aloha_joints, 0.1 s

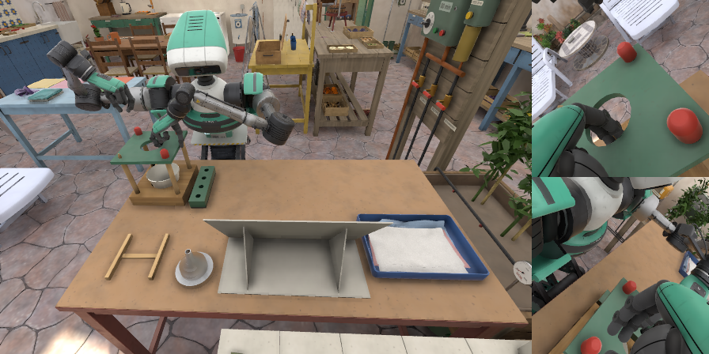R joints 125 83 -66 115 148 -106 -43, 296 -267 325, -1 0 -100, -17 98 0, 14, tips 15 32 125, 23 61 125, 6 62 126, -10 40 66, -22 39 60. L joints 98 21 -61 110 96 -80 -1, 377 -96 214, -1 0 -100, 0 100 0, 57, tips 15 -11 125, 23 -84 126, 7 -84 125, -10 -41 57, -21 -41 52. Torso joints 162. Base. Camera 1163 283 696, -77 -3 -63, -2 100 -3
[1.717, 0.362, -1.073, 1.915, 1.676, -1.390, -0.018, 0.60, 0.015, -0.011, 0.125, 0.023, -0.084, 0.126, 0.007, -0.084, 0.125, -0.010, -0.041, 0.057, -0.021, -0.041, 0.052, 2.182, 1.457, -1.150, 2.003, 2.588, -1.844, -0.753, 0.15, 0.015, 0.032, 0.125, 0.023, 0.061, 0.125, 0.006, 0.062, 0.126, -0.010, 0.040, 0.066, -0.022, 0.039, 0.060, 0.162, 0.000, 0.000, 0.000]

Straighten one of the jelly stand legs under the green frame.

[1.716, 0.366, -1.066, 1.919, 1.674, -1.384, -0.019, 0.44, 0.018, -0.054, 0.112, 0.022, -0.061, 0.122, 0.006, -0.061, 0.119, -0.010, -0.042, 0.057, -0.021, -0.041, 0.051, 2.182, 1.457, -1.150, 2.003, 2.588, -1.844, -0.753, 0.14, 0.015, 0.032, 0.125, 0.023, 0.061, 0.125, 0.007, 0.061, 0.125, -0.010, 0.040, 0.066, -0.021, 0.039, 0.059, 0.162, 0.000, 0.000, 0.000]
